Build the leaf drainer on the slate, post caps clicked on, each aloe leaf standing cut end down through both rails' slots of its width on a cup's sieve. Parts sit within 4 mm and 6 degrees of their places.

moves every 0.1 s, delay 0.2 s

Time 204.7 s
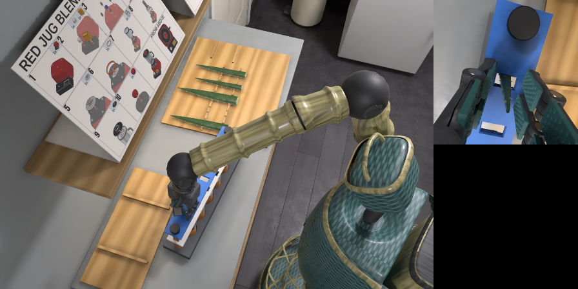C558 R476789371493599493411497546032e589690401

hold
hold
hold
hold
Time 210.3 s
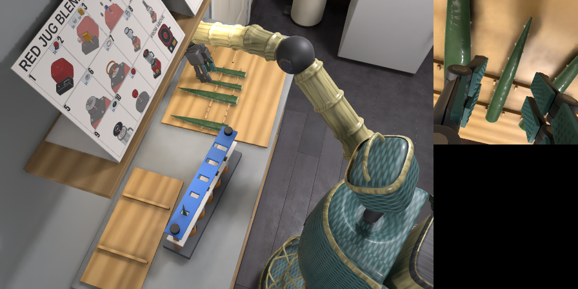C558 R493821535535593490528500596051e562729470

R500504501500500500482
R498513503
R498519504500499500481
R498519502
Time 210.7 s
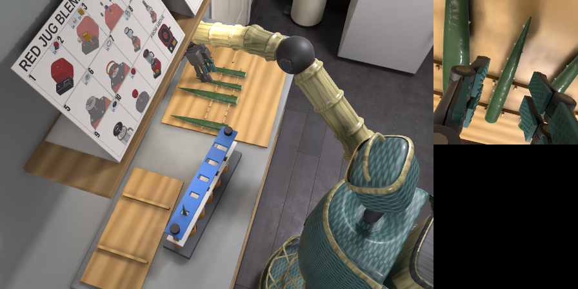C558 R493823535535593490528500596032e561730471

R498512500
hold
R500501500
R500500500500500500487
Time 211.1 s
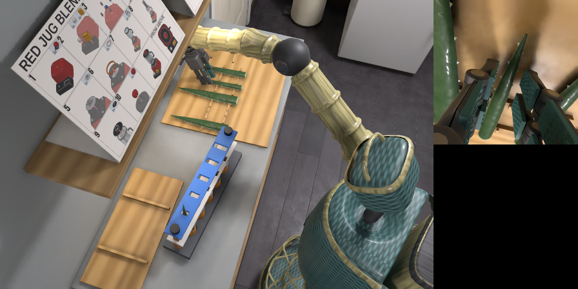C558 R492829536535593490527500596027e559733472

hold
hold
hold
hold
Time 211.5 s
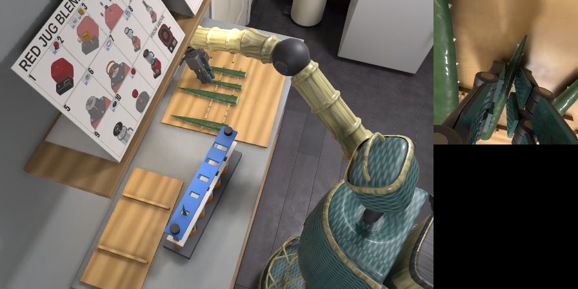C558 R492829536535593490527500596014e559733472

hold
hold
hold
R500500500
hold
hold
R501500500500500500497
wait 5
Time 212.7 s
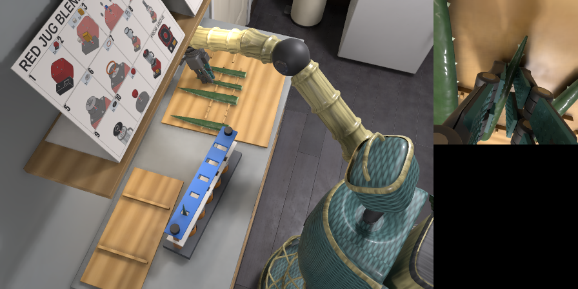C558 R492829536535593490527500596012e559733472

R501494499502500505500
R502489499503500509500
R505482498504500513500e525470491
R505481498504500517500e528464485
R507480498504501518500
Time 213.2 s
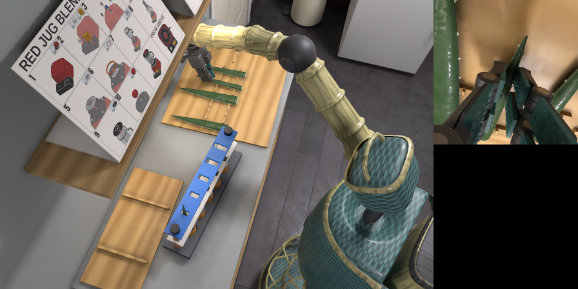C558 R493825536523597494527500596012e566724469

R509479497505501518500
R512480497505500518500
R513479496505499518500
R513480494504497516500
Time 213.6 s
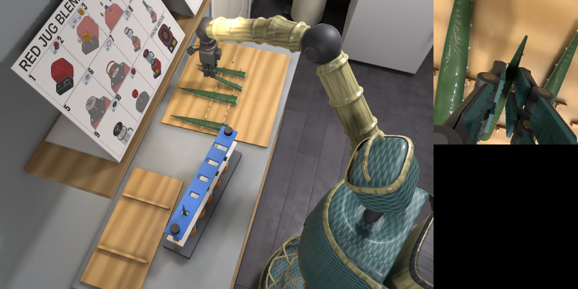C558 R497817535496600501528500596012e583709464

R512483491503493515500
R510486489502490514500e553486512
R511486488502488514500
R511487488501487513500
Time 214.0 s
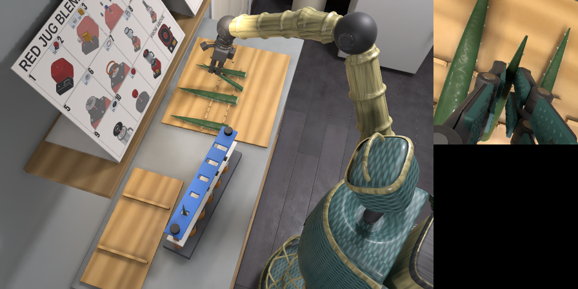C558 R502809530472596505518500598012e605699465

R512488488500487513500e559505530
R513490490499487513500e562513536
R515491492499487513500e560518536
R516491493498487513500e557524536
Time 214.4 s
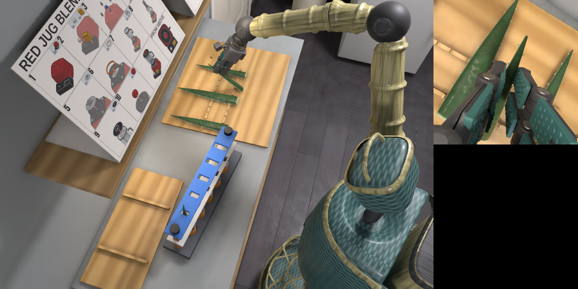C558 R507804525453588499498500600012e630701477

R515492494497487513500e555530537
R517494497497487513500e554537539
R517494499496487512500
R517495500495486512500
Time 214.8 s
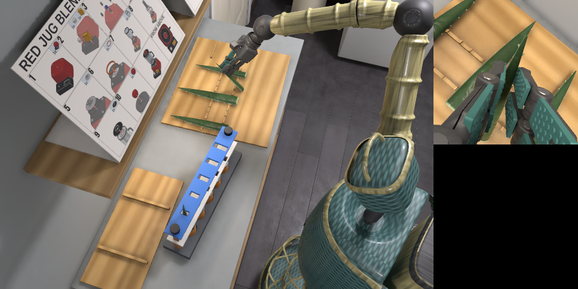C558 R514800523437577487479500598012e655713492

R517495501495486512500
R517496503494487512500
R516496504494487512500
R515497505493487512500
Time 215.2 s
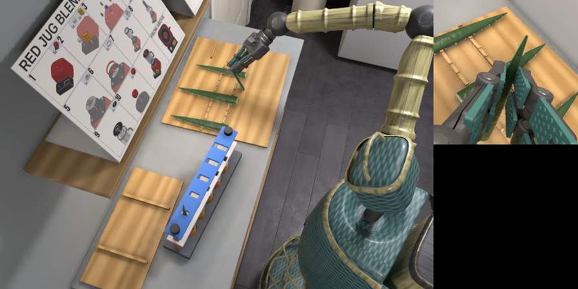C558 R522797523429563468459500591012e674735507

R515497507492487511500
R514495509492487511500
R512492510493487510500
R509491508494490508500
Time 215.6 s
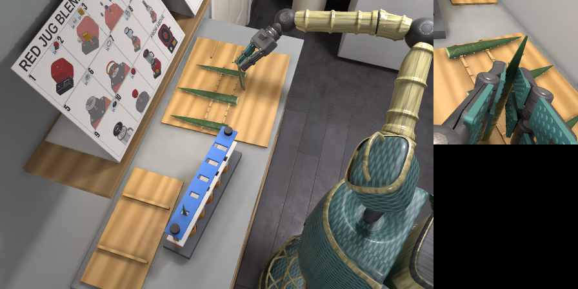C558 R529796527428546449442500582012e683756516

R506492505495493506500e498517508
R503495502497496503500e498511505
hold
hold
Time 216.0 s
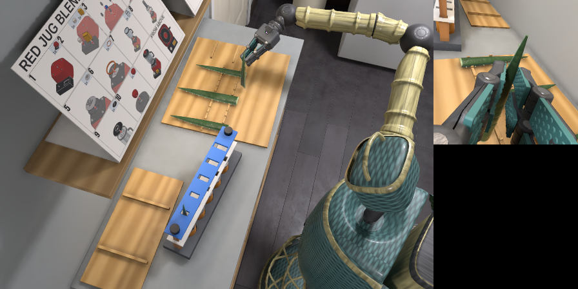C558 R532793530430536438433500574012e682763520

R498499498
hold
hold
hold
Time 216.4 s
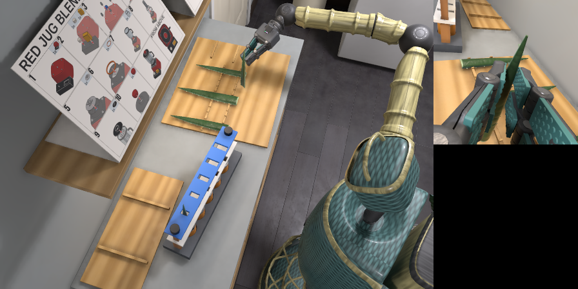C558 R532793530431536438433500574012e682763520

R500488498
R497475496500499500500
R490466486500497500500
R483465475500496500500
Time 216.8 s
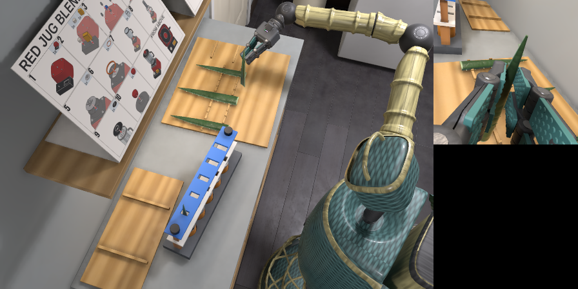C558 R532788529431535437433500574012e681761519

R477471465500494500500
R473477459500492500500e472480498
R471481457500492500500e470481498
R472482457500492500500e470481497
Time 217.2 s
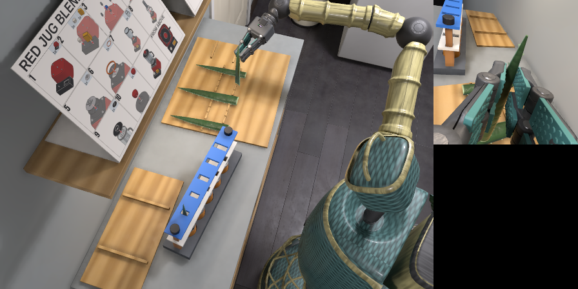C558 R522775515437536431426500567012e672751518

R473482455500492501500e469482496
R473483453500492501500e469482495
R474484453500492501500e469483494
R476484453500492501500e469484493
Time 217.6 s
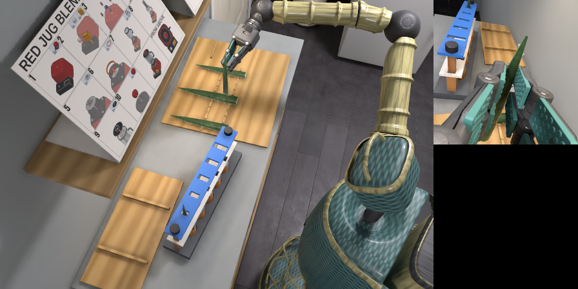C558 R510767495446536424418500558012e658743516

R479485452500493501500e471485492
R481486450500493501500e474485491
R484487449500495501500e477486491
R485488449500497500500e481486490
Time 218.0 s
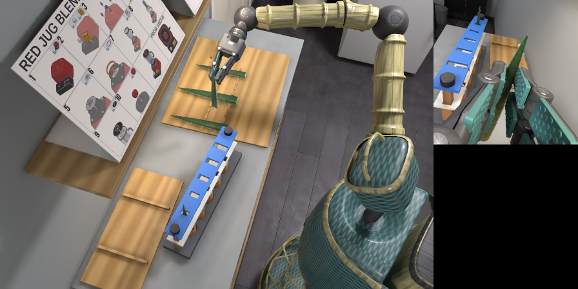C558 R500760474455536418412499548012e644735512

R489489448500498500500e485485489
R492490446e488485488
R493491447e489485488
R493491447e488485487
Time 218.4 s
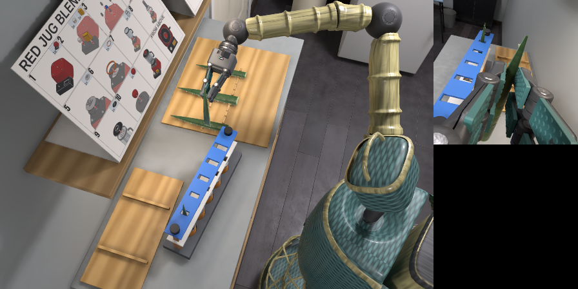C558 R494756451458536417410498545012e637728507

R493492447e487485486
R493492447e486485485
R493492447e484484483
R493491447e483485483
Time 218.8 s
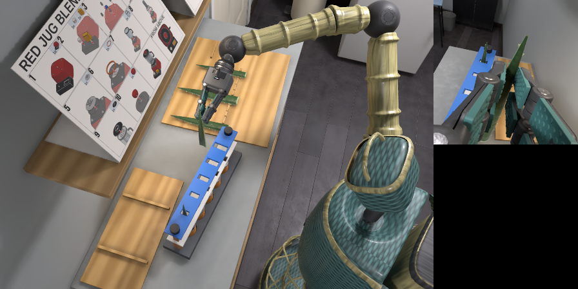C558 R490752427458536417410498544012e631721501

R493492447e482485482
R493492446e481485481
R493492447e480486480
R493494452e481488481
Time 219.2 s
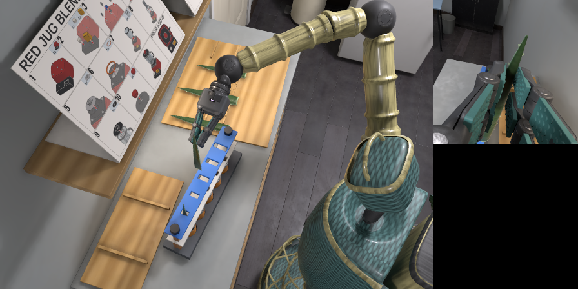C558 R487748403458536417410498544012e622714492

R496503468e485496490
R498512485e490503500
R499511497e495504504
R500504500500500500500e498502502
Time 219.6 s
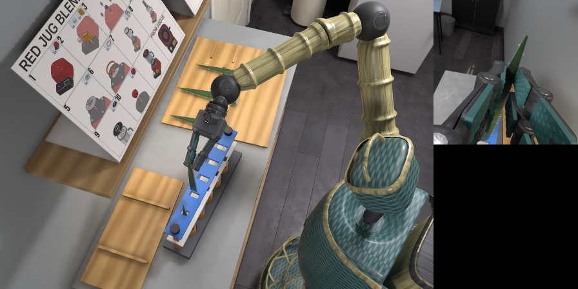C558 R485750388458536417411498545012e615711487

Re500501501
hold
hold
hold
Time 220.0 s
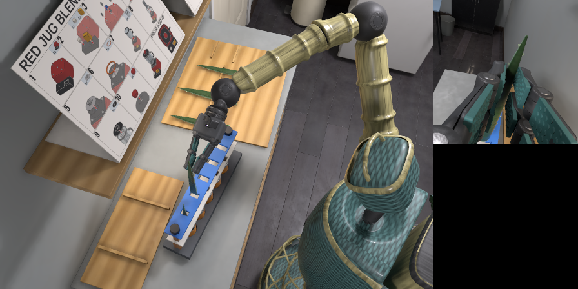C558 R485751388458536417411498545012e615712488

hold
R500504500
R500508501499501501500
R500509502
R500508502
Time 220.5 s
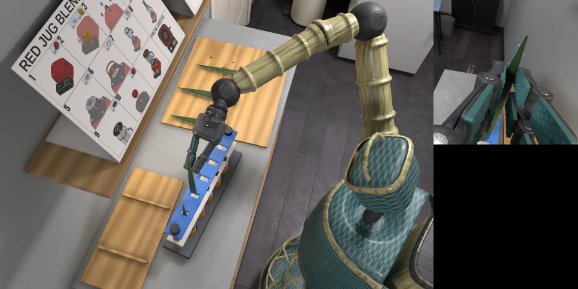C558 R485752389458536417411498545012e615713489

R500509500500500501500
R500510499
R500509500
R500508500
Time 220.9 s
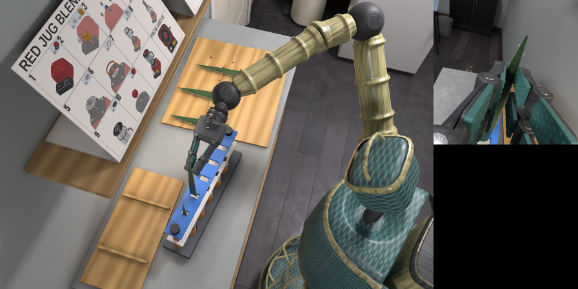C558 R485756389456535417411497545012e614716492

R500505499
hold
hold
R500510499
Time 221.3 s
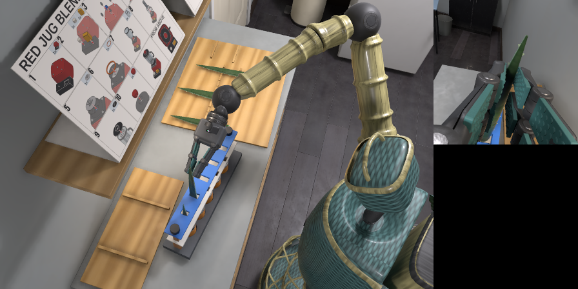C558 R485759389456534417411497546012e613717492

R499520499
R499526500
R500525501
R500523500
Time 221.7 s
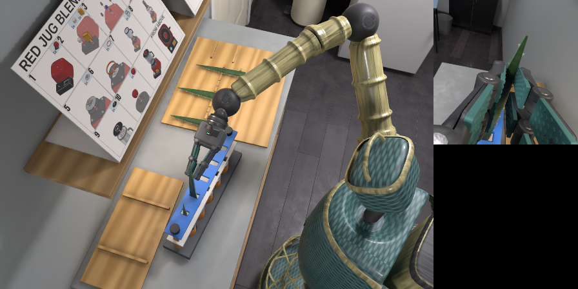C558 R484765389456535417411497546012e610720495

R500520499
R500515500501500499500
R500511500503500498500
R501511500507500497500
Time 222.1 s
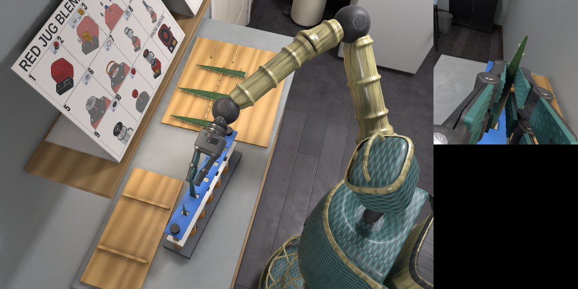C558 R484774389456535417411497546012e607724498

R500513500510501495500
R500514500512501494500
R500514501512500494500
R500512501510500495500
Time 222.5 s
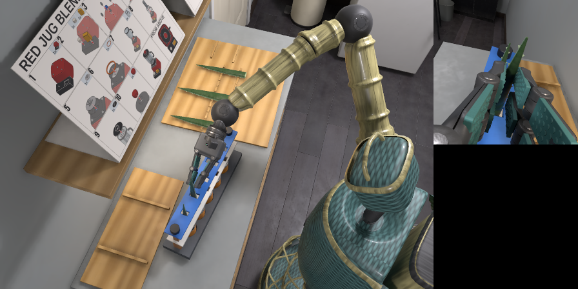C558 R485780390458546422411497546012e607713487

R500509501508500497500e499484478
hold
R500501500
R500501500
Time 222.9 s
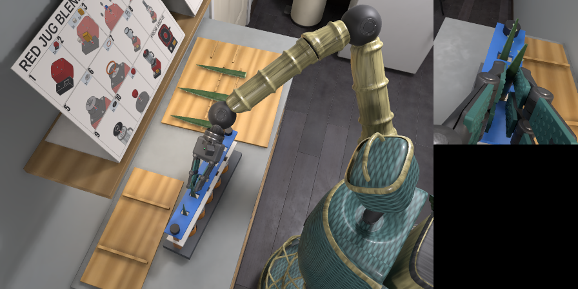C558 R484785390462558428411497545012e607706477

hold
hold
hold
R501502498
R501503496500500499520
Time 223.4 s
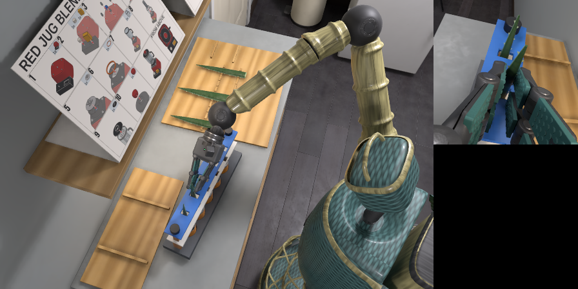C558 R484785390462559429411497545012e607706477

R501502497
hold
hold
hold
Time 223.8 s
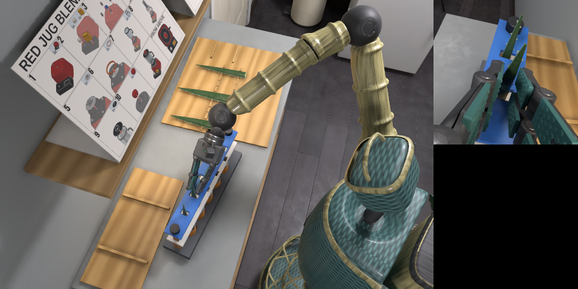C558 R485786389462559429411498545032e606706477

hold
hold
hold
hold
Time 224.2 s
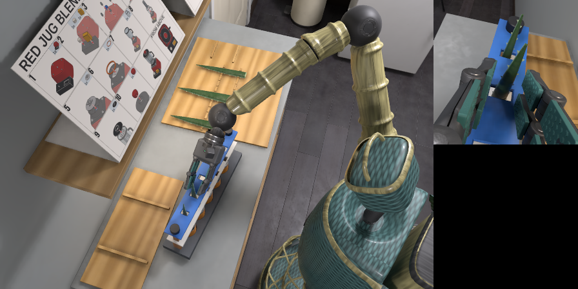C558 R485786389462559429411498545032e606706477

hold
hold
hold
hold
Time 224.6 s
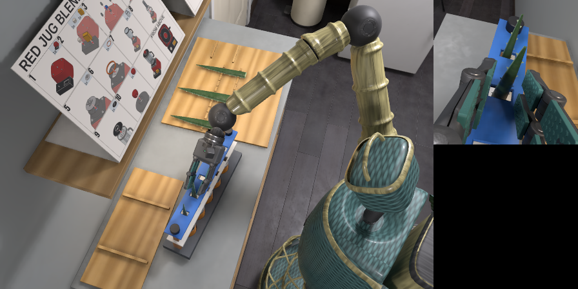C558 R485786389462559429411498545032e606706477

R504491507
R507482517501501500500
R506481531503504498500
R502486540505506496503
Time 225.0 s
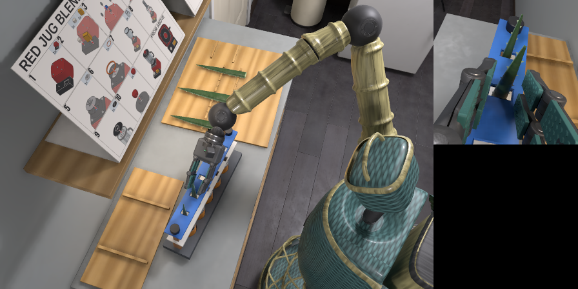C558 R486783391462559429411498546032e611705477

R495497547507509494500
R490506551508511493500
R489510552509512492500
R489510552509512491504e496486473
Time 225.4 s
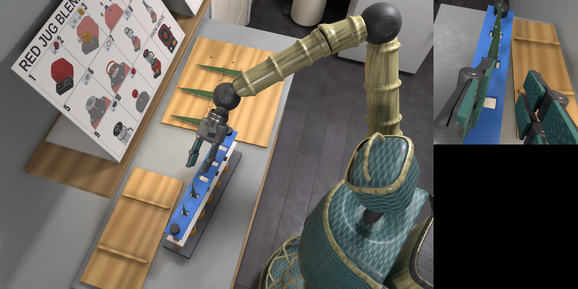C558 R486779410459567438416500555035e618698469

R489510552509513491500e492488474
R489511553510513492500
R491512552510512491500
R493511552509513491503
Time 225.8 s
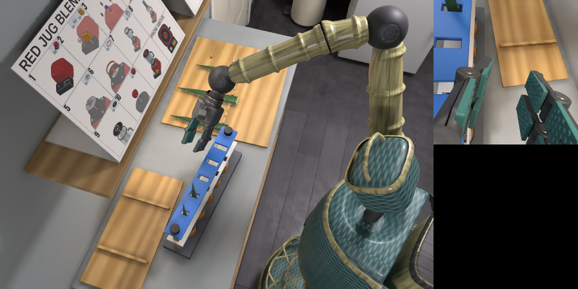C558 R482783430458577452426502568039e617694461

R494512553508513490500
R496513552508513490500
R497513552508513489500
R498513552508513489504e471504483
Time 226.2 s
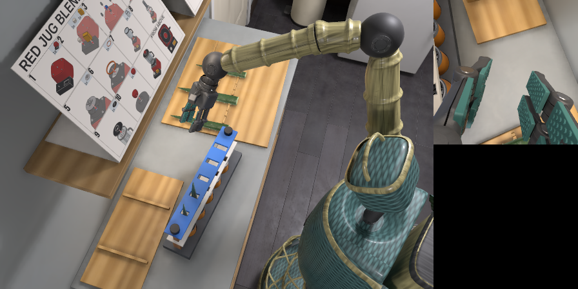C558 R479789456463588471443503582042e606691449

R500514552507513489500
R502515552506513488500
R503515551506513488500
R504516550506513488503
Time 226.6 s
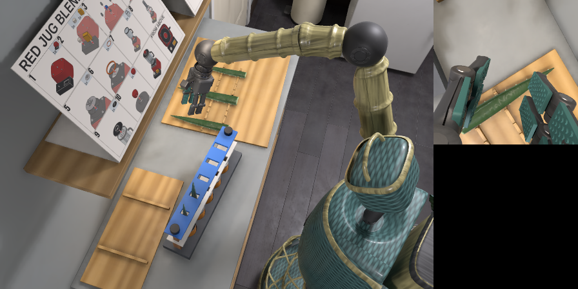C558 R480795479475596485460504592046e593694444

R507516551505513487500
R508516550504513487500e468520507
R509517549503513487500
R512518549503513487500
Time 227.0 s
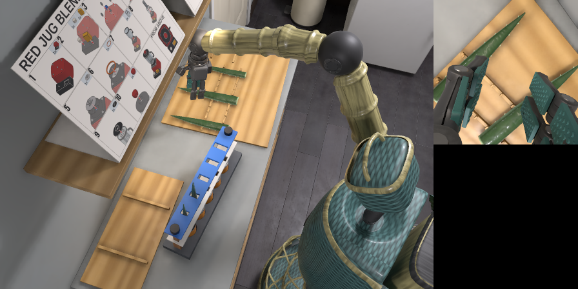C558 R482801502491599495480503598049e579701445

R513518548502513487500
R514518547501513487500
R515519547501513487500
R516519546501512487500e478534528
